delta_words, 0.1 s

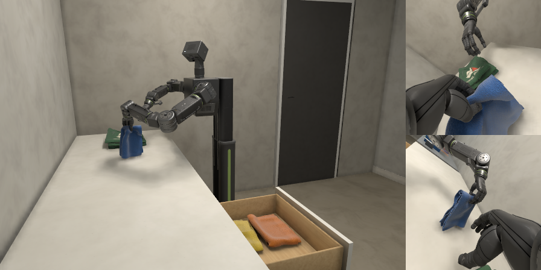R -415 364 1931, -9 98 -19, -43 -21 -88, 53, tips 13 7 105, 18 72 105, 3 73 105, -10 73 102, -24 75 92. L -460 385 1727, -5 99 15, 33 16 -93, 7, tips 17 -34 102, 18 -55 106, 3 -52 105, -11 -48 103, -23 -48 92. Base. Camera 1372, 0 24 97, 100 2 0

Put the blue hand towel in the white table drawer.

R tipaway 0 open 1t500500500i500500500m500500500r500500500l500500500 L right 11 up 24 near 20 tipaway 1 ccw 1 close 7t502468480i498526489m501512495r500502499l500501500 B500500500
